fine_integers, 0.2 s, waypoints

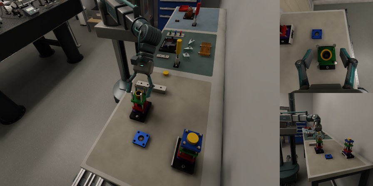R 664 440 134, 69 -1 -73, -1 -100 0, 73. Camera 1010 624 572, -59 -30 -75, -37 93 -8
66362,43996,13446,29166,-68,11570,7325

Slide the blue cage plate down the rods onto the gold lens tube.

67569,43925,18346,29523,-207,10591,7323
